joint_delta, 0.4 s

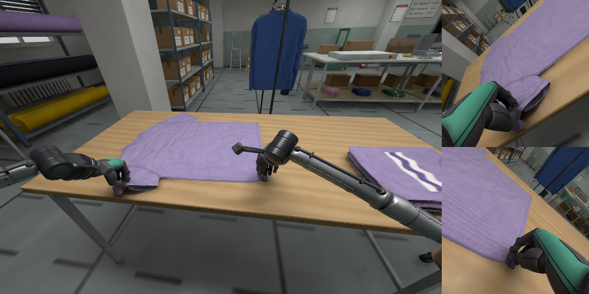R joints 73 30 -67 95 34 -80 59, 609 -66 42, 3 0 -100, 100 -1 3, 0, tips 15 58 120, 25 50 122, 3 50 123, -12 51 122, -28 53 109. L joints 78 92 -79 114 66 -45 32, 501 402 43, 2 0 -100, -100 1 -2, 0, tips 16 -47 121, 18 -59 125, 5 -56 125, -12 -52 122, -28 -54 109. Torso joints 190. Base. Head 8 24. Camera 178 13 453, 81 13 -57, 14 -99 -3

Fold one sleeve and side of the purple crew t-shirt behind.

R506475497467496507495559t497452506i501537503m500531503r500531500l499533501 Lt504474485i501522491m500509496r500500500l500500500 B500500500 E500500
